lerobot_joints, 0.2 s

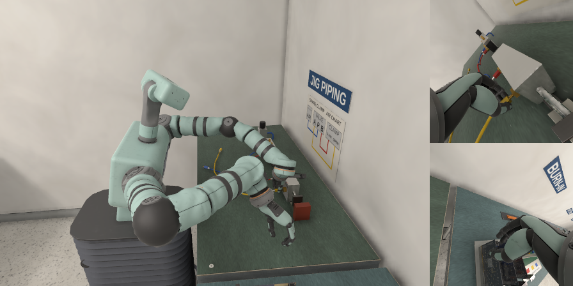R joints 132 99 -109 126 -140 103 -115, 491 -365 213, -1 0 -100, 71 -70 -1, 25, tips 13 20 105, 17 58 105, 3 58 105. L joints 113 14 -110 50 -122 121 -76, 606 60 55, -1 0 -100, 4 -100 0, 9, tips 13 -28 104, 18 -49 105, 4 -49 104. Torso joints 142. Base. Camera 316 -907 781, 2 90 -44, 100 -5 -5
{"right_j1.pos": 131.5, "right_j2.pos": 98.7, "right_j3.pos": -108.6, "right_j4.pos": 126.4, "right_j5.pos": -140.3, "right_j6.pos": 102.9, "right_j7.pos": -114.7, "right_grip.pos": 31, "right_thumb_x.pos": 12.7, "right_thumb_y.pos": 20.5, "right_thumb_z.pos": 104.7, "right_index_x.pos": 17.5, "right_index_y.pos": 58.0, "right_index_z.pos": 105.0, "right_middle_x.pos": 3.5, "right_middle_y.pos": 57.7, "right_middle_z.pos": 105.1, "left_j1.pos": 113.5, "left_j2.pos": 14.1, "left_j3.pos": -109.8, "left_j4.pos": 49.6, "left_j5.pos": -122.3, "left_j6.pos": 121.5, "left_j7.pos": -75.6, "left_grip.pos": 12, "left_thumb_x.pos": 13.4, "left_thumb_y.pos": -27.6, "left_thumb_z.pos": 104.3, "left_index_x.pos": 17.5, "left_index_y.pos": -49.4, "left_index_z.pos": 104.7, "left_middle_x.pos": 3.8, "left_middle_y.pos": -49.5, "left_middle_z.pos": 104.3, "t1.pos": 142.0, "forward.pos": 0.0, "left.pos": 0.0, "turn_left.pos": 0.0}

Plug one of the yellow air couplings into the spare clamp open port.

{"right_j1.pos": 131.6, "right_j2.pos": 98.9, "right_j3.pos": -108.6, "right_j4.pos": 126.6, "right_j5.pos": -140.3, "right_j6.pos": 103.0, "right_j7.pos": -114.7, "right_grip.pos": 30, "right_thumb_x.pos": 12.3, "right_thumb_y.pos": 20.9, "right_thumb_z.pos": 104.3, "right_index_x.pos": 17.6, "right_index_y.pos": 58.2, "right_index_z.pos": 104.9, "right_middle_x.pos": 3.5, "right_middle_y.pos": 58.0, "right_middle_z.pos": 105.8, "left_j1.pos": 113.6, "left_j2.pos": 14.4, "left_j3.pos": -109.6, "left_j4.pos": 50.6, "left_j5.pos": -122.3, "left_j6.pos": 121.5, "left_j7.pos": -75.0, "left_grip.pos": 0, "left_thumb_x.pos": 16.3, "left_thumb_y.pos": -41.1, "left_thumb_z.pos": 100.2, "left_index_x.pos": 16.8, "left_index_y.pos": -40.5, "left_index_z.pos": 101.3, "left_middle_x.pos": 3.8, "left_middle_y.pos": -46.1, "left_middle_z.pos": 102.9, "t1.pos": 142.0, "forward.pos": 0.0, "left.pos": -0.1, "turn_left.pos": 0.0}
